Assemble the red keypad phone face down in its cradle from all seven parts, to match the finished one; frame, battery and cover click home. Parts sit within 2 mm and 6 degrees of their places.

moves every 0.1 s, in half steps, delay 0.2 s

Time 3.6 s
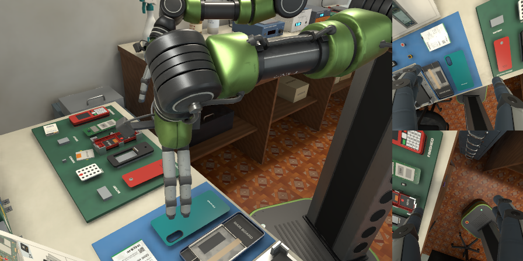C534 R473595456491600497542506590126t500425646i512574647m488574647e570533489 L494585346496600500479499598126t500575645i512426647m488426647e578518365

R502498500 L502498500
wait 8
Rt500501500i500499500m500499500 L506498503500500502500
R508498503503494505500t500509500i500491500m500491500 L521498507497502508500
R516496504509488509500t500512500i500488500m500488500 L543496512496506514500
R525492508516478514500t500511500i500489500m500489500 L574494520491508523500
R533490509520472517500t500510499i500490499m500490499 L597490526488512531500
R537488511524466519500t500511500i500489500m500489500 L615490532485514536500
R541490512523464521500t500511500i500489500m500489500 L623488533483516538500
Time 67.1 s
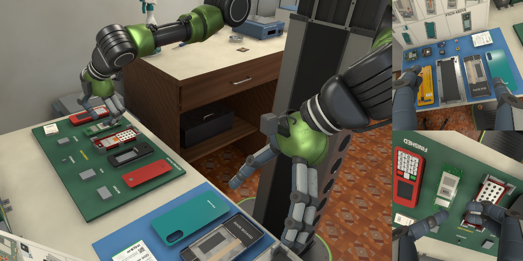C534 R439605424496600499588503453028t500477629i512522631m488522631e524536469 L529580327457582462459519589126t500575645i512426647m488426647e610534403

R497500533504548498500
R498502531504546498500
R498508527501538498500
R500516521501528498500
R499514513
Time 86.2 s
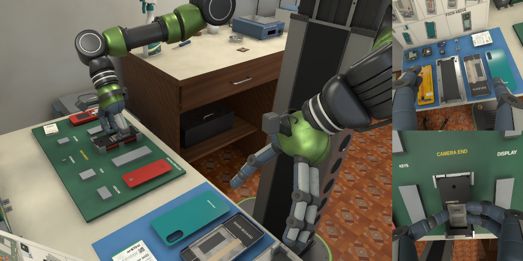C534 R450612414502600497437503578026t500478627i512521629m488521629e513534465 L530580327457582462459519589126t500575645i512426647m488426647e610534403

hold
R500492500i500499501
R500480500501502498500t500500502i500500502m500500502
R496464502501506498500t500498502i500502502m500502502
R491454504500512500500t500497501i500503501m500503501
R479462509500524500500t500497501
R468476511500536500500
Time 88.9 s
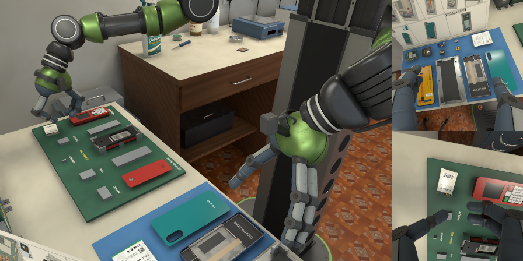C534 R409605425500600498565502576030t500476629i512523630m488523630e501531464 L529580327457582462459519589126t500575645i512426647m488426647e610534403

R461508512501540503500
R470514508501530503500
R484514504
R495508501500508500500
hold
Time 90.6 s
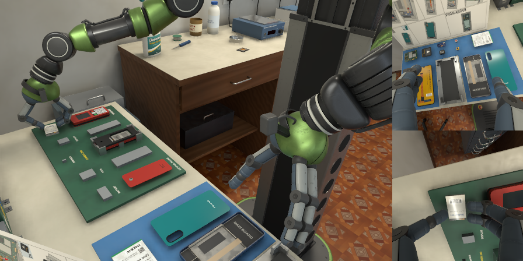C534 R400614427499600498585501552030t500476629i512523630m488523630e493528462 L529580327457582462459519589126t500575645i512426647m488426647e610534403

hold
Rt500504500i500496500m500496500
Rt500505500i500495500m500495500
R503498499502500501500t500505500i500495500
Rt500501500i500499500m500500501
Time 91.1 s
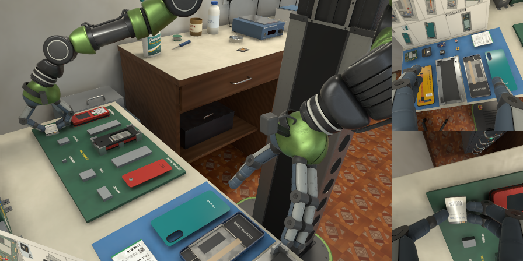C534 R400615427499600498585502552025t500479630i512521631m488520630e493528461 L529580327457582462459519589126t500575645i512426647m488426647e610534403

Rt500502499i500499499m500499499
Rt500503498i500498499m500498499
hold
Rt500504499i500497499m500497499
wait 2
R502480501t500504498
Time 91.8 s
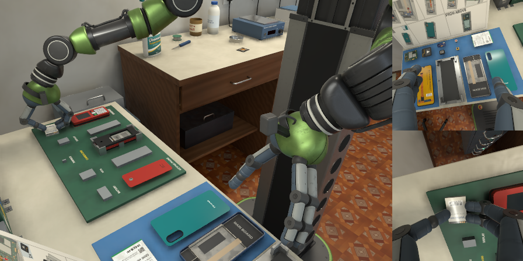C534 R400615427499600499585502552023t500480629i512520631m488520631e493528461 L529580327457582462459519589126t500575645i512426647m488426647e610534403

R503462502
R504442500498490503500
R510436499498480503500
R515450497499468506500
R520470498498458508500
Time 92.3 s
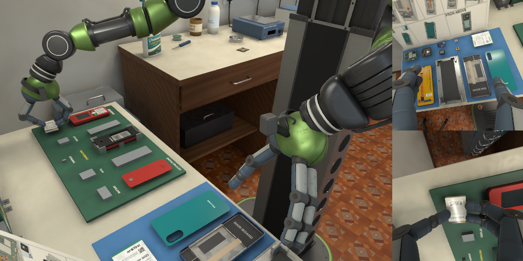C534 R400609427498600499584502554023t500480630i512520631m488520631e496530463 L529581327457582462459520589126t500575645i512426647m488426647e610534403

R520488498498452511500
R520496498498450511500
R520496498499450509500
R523496497499450509500
R523496497499450509500
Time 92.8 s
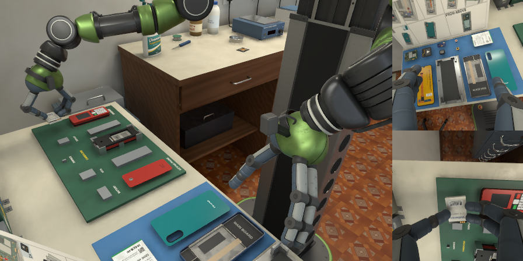C534 R404604426493600496564507577023t500480630i512520631m488520631e501531465 L529580327457582462459519589126t500575645i512426647m488426647e610534403

R523496497501450510500
R521494496501450510500
R521496496501448510500
R521496496501448510500
R523498497504450509500
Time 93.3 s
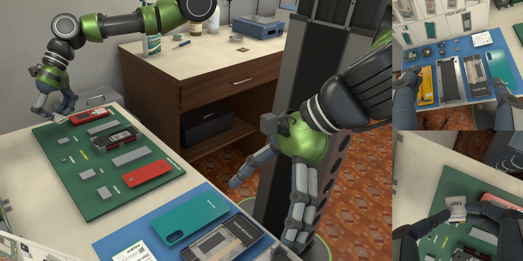C534 R408604426488599494532510594023t500480630i512520631m488520631e503532466 L529580327457582462459519589126t500575645i512426647m488426647e610534403

R523496497504450509500
R523496497506450510500
R523496497506450510500
R523498497506450510500
R523498497507450508500
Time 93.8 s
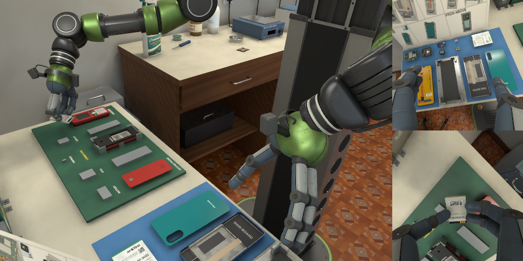C534 R412604425483598491496508600023t500480630i512520631m488520631e503532467 L529580327457582462459519589126t500575645i512426647m488426647e610534403

R521498496507450508500
R521496496507450508500
R521496496508450509500
R523496497508450509500
R523496497508450509500
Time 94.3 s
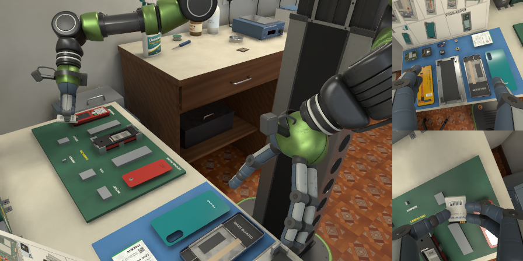C534 R416603424480597489461502592023t500480630i512520631m488520631e503532466 L529580327457582462459519589126t500575645i512426647m488426647e610534403

R523496497508450509500
R523496497508450509500
R521496496508452509500
R523496497511452509500
R523498497511452509500
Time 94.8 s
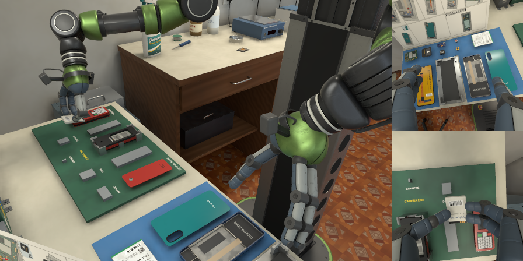C534 R420603423477597488432493573023t500480630i512520631m488520631e503532465 L529580327457582462459519589126t500575645i512426647m488426647e610534403

R523498497511450509500
R523498497511450509500
R521496496511450509500
R521498496511452509500
R520498498511452509500
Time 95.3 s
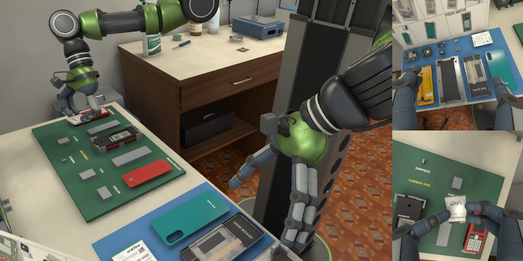C534 R424603422475596487412483544023t500480630i512520631m488520631e504532464 L529580327457582462459519589126t500575645i512426647m488426647e610534403

R523500497513452510500
R523498497513450510500
R523498497513450510500
R521498496513452510500
R523500497513452510500
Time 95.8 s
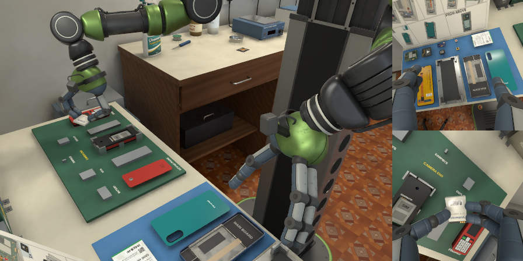C534 R428603421474595486404475510023t500480630i512520631m488520631e506533463 L529580327457582462459519589126t500575645i512426647m488426647e610534403

R521502496513452510500
R523502497513452510500
R523502497514452508500
R523500497514452508500
R521500496514450508500
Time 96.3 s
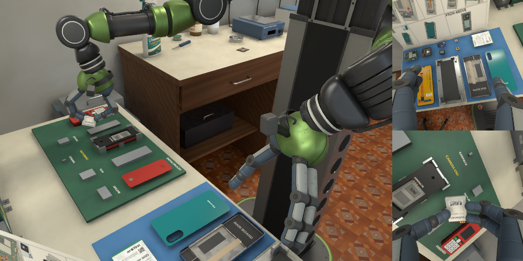C534 R432603420472595485408469475023t500480630i512520631m488520631e509533463 L529580327457582462459519589126t500575645i512426647m488426647e610534403

R520498498514450508500
R521498496514450508500
R522496499515452506500
R521496496517452503500
R521496496518452501500
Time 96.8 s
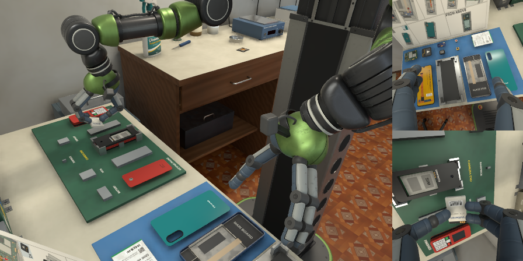C534 R436603420472595484425468442023t500480630i512520631m488520631e512534463 L529581327457582462459519589126t500575645i512426647m488426647e610534403

R521498496518452501500
R521500496517452498500
R520500498517452498500
R520500498515452497500
R520500498515452497500
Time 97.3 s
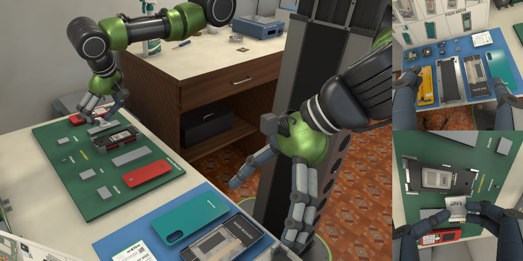C534 R440603419477596487450477417023t500480630i512520631m488520631e514534462 L529581327457582462459519589126t500575645i512426647m488426647e610534403

R521500496515452497500
R521500496515450497500
R521502496514450496500
R518502497514450496500i500496498
R518502497512452495500
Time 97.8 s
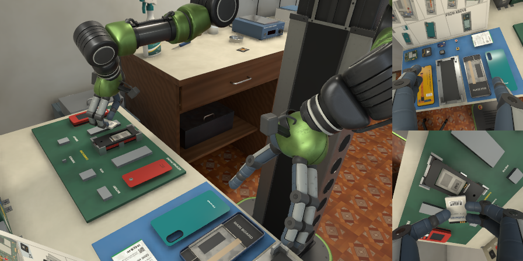C534 R444603418482598491481487403023t500480630i512520631m488520631e516534462 L529580327457582462459519589126t500575645i512426647m488426647e610534403

R518500497512452495500
R520502498512452495500
R520502498510450494500
R520502498511450493500
R521502496511450493500
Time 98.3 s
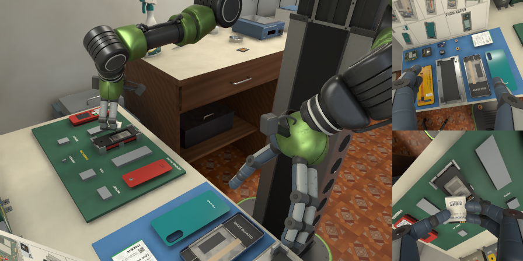C534 R448604417489599494516496401023t500480630i512520631m488520631e519535463 L529581327457582462459519589126t500575645i512426647m488426647e610534403

R519502495511450493500
R518504497509452492500
R518508497507454492500
R517512498507460492500
R512520500505472496500
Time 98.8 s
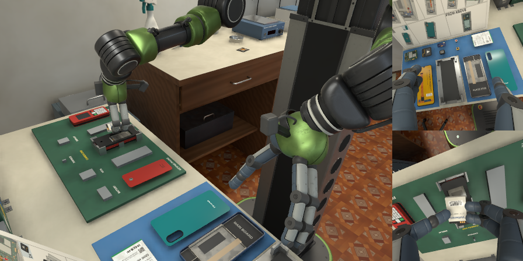C534 R452605416495600499549502413023t500480630i512520631m488520631e521535464 L529581327457582462459519589126t500575645i512426647m488426647e610534403

R507524500502484497500
hold
R502510501
hold
hold
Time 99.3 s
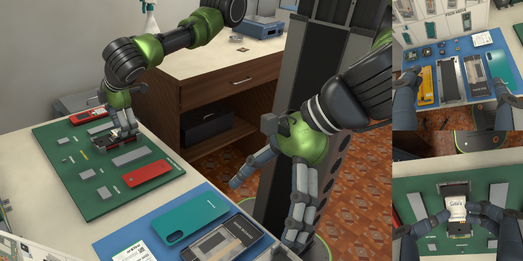C534 R454609416499600501562502422023t500480630i512520631m488520631e522535465 L529581327457582462459519589126t500575645i512426647m488426647e610534403

hold
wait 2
R502500501
R500502500
R500506500
R500506500
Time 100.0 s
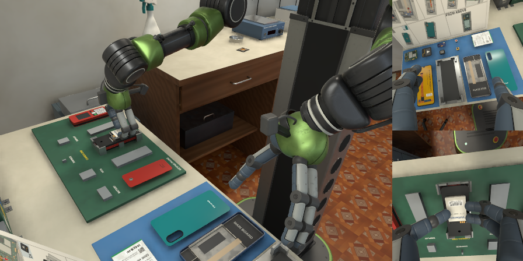C534 R454609416499600501562502422023t500480630i512520631m488520631e522535465 L529581327457582462459519589126t500575645i512426647m488426647e610534403

R501508503
R501506503
R501506503
R502504501
R502502501
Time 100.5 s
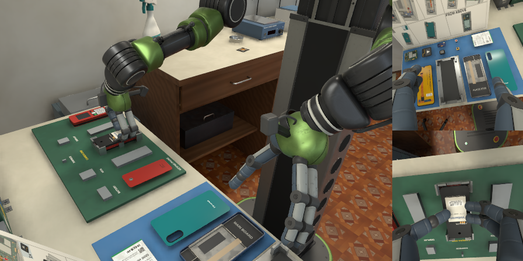C534 R454611416499600501562502422023t500480630i512520631m488520631e521535464 L530580327457582462459519589126t500575645i512426647m488426647e610534403

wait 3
Rt500503499i500497499m500498500
Rt500501500i500499500m500499500
Rt500499500i500501500m500501500
Rt500498500i500502500m500503500
Rt500497500i500503500
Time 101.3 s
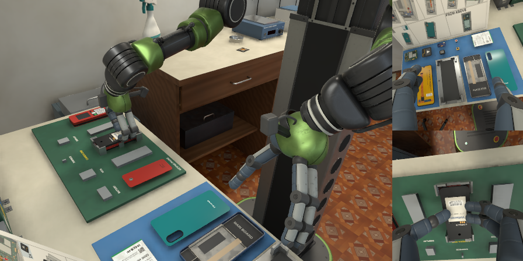C534 R454611416499600501562502422023t500480630i512520631m488520631e521535464 L529581327457582462459519589126t500575645i512426647m488426647e610534403

Ri500502500m500502500
hold
R502494501502500501500m500501500
R502490501503500502500t500504501i500495500m500495500
Rt500505500
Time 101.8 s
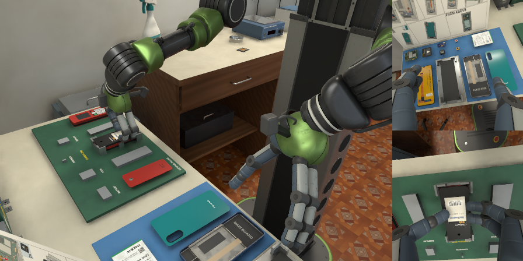C534 R454611416499600501562502422028t500478629i512522631m488522631e521535464 L529581327457582462459519589126t500575645i512426647m488426647e610534403

Rt500505500i500495500m500495500
Rt500501499i500499499m500499499
Rt500503499i500498499m500498499
Rt500502500i500497500m500497500
Rt500502500i500498500m500498500
Rt500503498i500498499m500498499
Rt500500501i500499500m500499500
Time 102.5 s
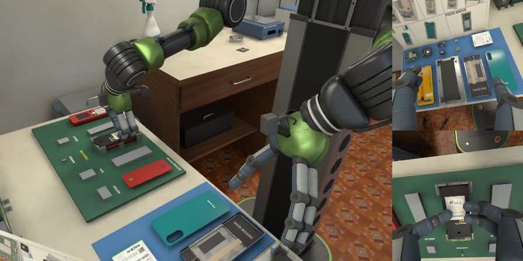C534 R454610416498600503562503422015t500484629i512516630m488516630e521535464 L529580327457582462459519589126t500575645i512426647m488426647e610534403

hold
Rt500499501
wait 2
R502502501
R502508501
R499512502
R499516502
R501516503
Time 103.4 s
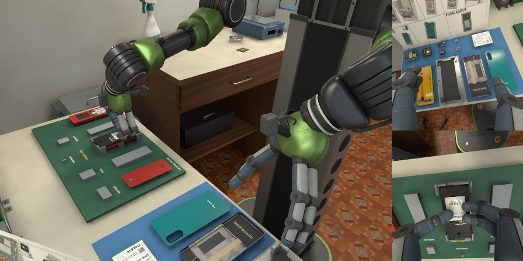C534 R454611416498600503562503422013t500485629i512515630m488515630e521535464 L529580327457582462459519589126t500575645i512426647m488426647e610534403

R501520503t500499501
R501518503500500500500
Rt500498502
Ri500501502
Rt500499501i500500501
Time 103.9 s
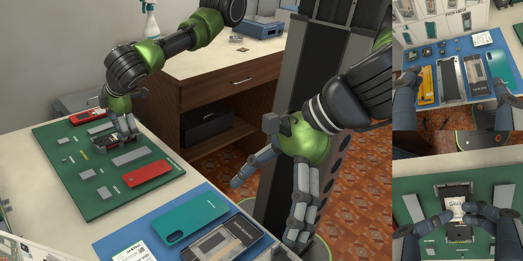C534 R454611416497600502562504422013t500485628i512515629m488515629e521535464 L530580327457582462459519589126t500575645i512426647m488426647e610534403

Rt500502500i500499500m500499500
hold
R497500501500500500500
R499490502t500500501i500500501m500500501
R503478499t500495502i500504502m500504502
R511466488t500484502i500515502m500515502
R523458472t500484501i500515501m500515501
R541466445500502500500i500512500m500512500
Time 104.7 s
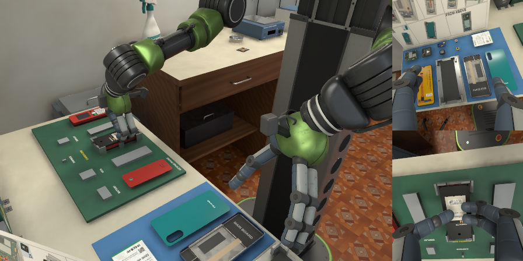C534 R453610416497600503562504422016t500483628i512516630m488516630e521535464 L529581327457582462459519589126t500575645i512426647m488426647e610534403

R557480418t500495500
R568492399501502498500
R574498388499502497500
R575500386499504497500
R575502391
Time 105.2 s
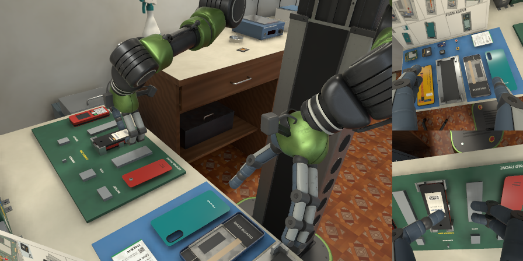C534 R463605402497600503561504421044t500469629i512530630m488530631e520534457 L530580327457582462459519589126t500575645i512426647m488426647e610534403

R561508411
R546514437
R526514464
hold
hold
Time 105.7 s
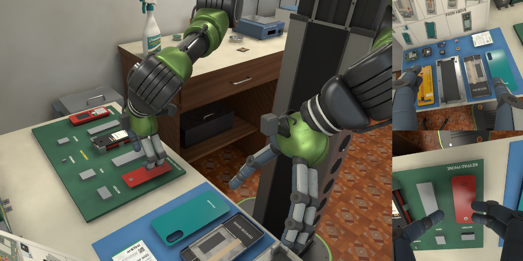C534 R475607383498600503560504420044t500469629i512530630m488530631e518531445 L530581327457582462459519589126t500575645i512426647m488426647e610534403

hold
hold
R502510501
R503520502
R503530502
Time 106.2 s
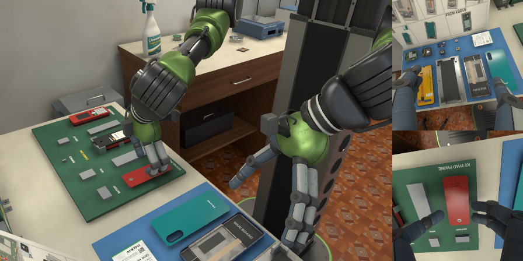C534 R476608381498600503560503420044t500469629i512530630m488530631e518531444 L530580327457582462459519589126t500575645i512426647m488426647e610534403

R501534503498500499500
R501528503
R501520503
hold
hold
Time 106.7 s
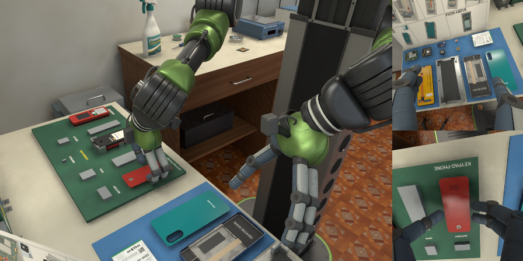C534 R476613381499600502560502420044t500469629i512530630m488530631e517530442 L530581327457582462459519589126t500575645i512426647m488426647e610534403

hold
Rt500504500i500496500m500496500
Rt500505500i500495500m500495500
Rt500505500i500495500m500495500
Rt500502500i500499500m500498500
Rt500502499i500499499
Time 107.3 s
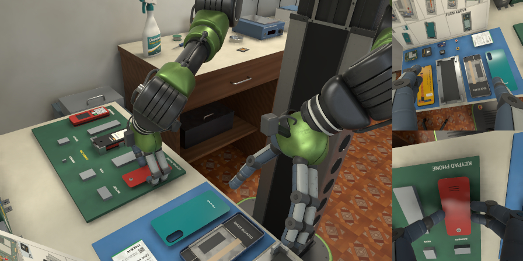C534 R477614381499600502560502420037t500473629i512527630m488527631e517530442 L530581327457582462459519589126t500575645i512426647m488426647e610534403

Rt500503498i500498499m500498499
hold
Rt500504499i500497499m500497499
hold
hold
R501480503
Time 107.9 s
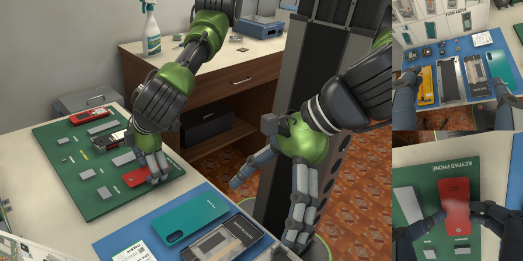C534 R477614381499600502560502420036t500473629i512526630m488526631e517530442 L530581327457582462459519589126t500575645i512426647m488426647e610534403

R496462507
R484448523
R467448545
R443462574500498500500
R429478595
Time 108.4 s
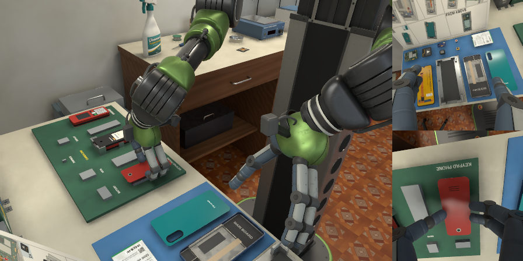C534 R475609383499600502560502420036t500473629i512526630m488526631e518532446 L530581327457582462459519589126t500575645i512426647m488426647e610534403

R417492607
R415498610502498501500
R418506605502496501500
R428514597
R446524573
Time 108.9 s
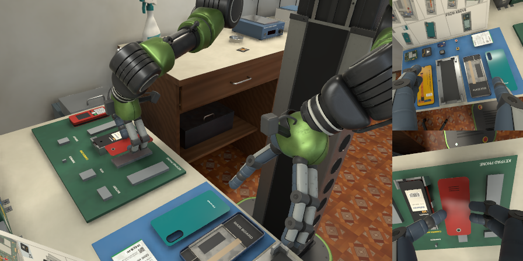C534 R460605402499600502561502421036t500473629i512526630m488526631e519534458 L529580327457582462459519589126t500575645i512426647m488426647e610534403

R467526545
R484520523
hold
hold
hold
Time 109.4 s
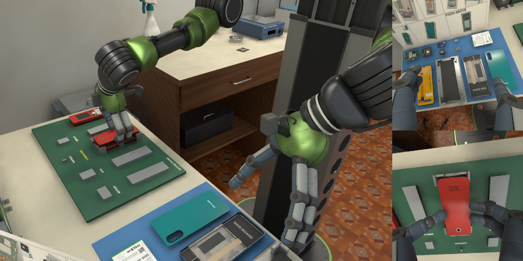C534 R451609414499600502562502422036t500473629i512526630m488526631e518535461 L529580327457582462459519589126t500575645i512426647m488426647e610534403

R503500502
hold
R503500502499498502500
R503502499
R503504499
R502504501500500500500
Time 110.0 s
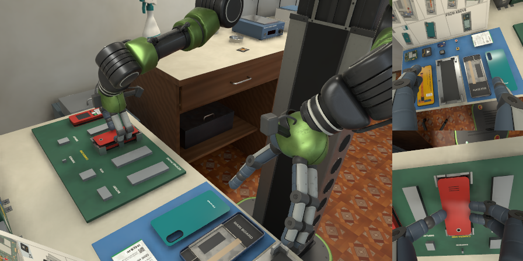C534 R451610414499600502562503422036t500473629i512526630m488526631e519535462 L529580327457582462459519589126t500575645i512426647m488426647e610534403

R502504501
hold
hold
hold
Rt500502499i500499500m500498499
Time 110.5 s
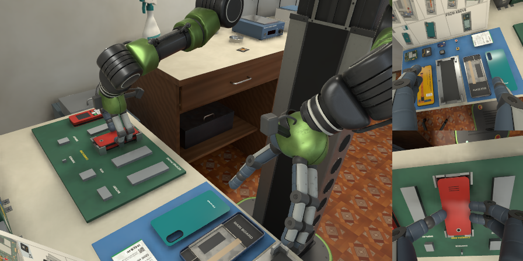C534 R451611414498600502563503422036t500473629i512526630m488526631e519535461 L529581327457582462459519589126t500575645i512426647m488426647e610534403

Rt500501500i500499500m500499500
Rt500498500i500502500m500502500
Rt500497500i500503500m500503500
Ri500502500
Rm500501500
R501498503
R499492502
R499490502502500501500t500505500i500495500m500495500
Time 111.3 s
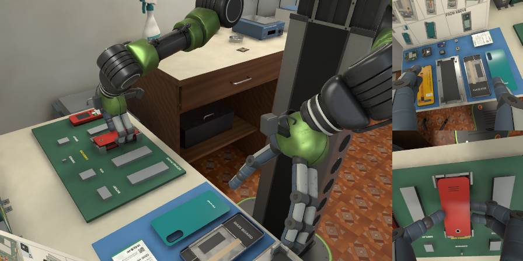C534 R451611414498600502563503422041t500471629i512528630m488529631e519535461 L529581327457582462459519589126t500575645i512426647m488426647e610534403

hold
Rt500505500i500495500m500495500
Rt500501500i500499500m500499500
Rt500503499i500498499m500497499
Rt500501500i500499500m500499500
Rt500503499i500498499m500498499
